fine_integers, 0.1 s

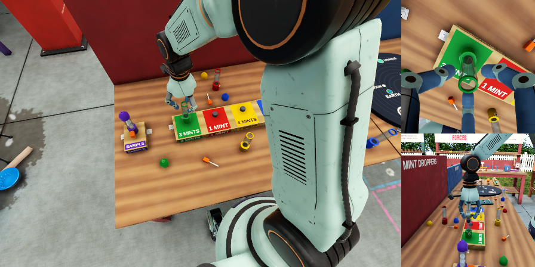R 446 154 143, -1 -1 -100, -1 -100 1, 41, tips 0 -28 147, 25 14 147, -25 14 146. Base. Head -14 62. Camera 34 194 685, 45 -11 -88, -24 -97 0
44576,15439,14314,31336,-109,-137,4075,0,-2817,14697,2469,1432,14685,-2464,1415,14624,0,0,0,-2445,10832

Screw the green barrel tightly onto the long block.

44582,15440,14314,30314,-7953,-32,4025,0,-2813,14702,2455,1431,14690,-2470,1428,14618,4,2,1,-2421,10835
